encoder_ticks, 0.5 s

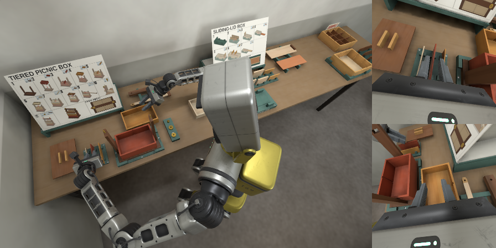R joints 60 54 -67 104 -101 40 -8, 535 -129 136, 49 61 -62, 78 -62 0, 36. L joints 51 42 -52 74 -98 43 -27, 634 211 77, 59 -51 -63, -65 -76 0, 22. Torso joints 417. Base. Camera 122 300 958, 16 -46 -87, -90 -43 6
2731,2658,1283,3226,900,2509,1954,36,2630,2525,1455,2889,932,2537,1735,22,417,0,0,2048

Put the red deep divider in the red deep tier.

2731,2658,1283,3226,900,2509,1954,36,2621,2481,1449,2823,939,2511,1688,22,417,0,0,2048
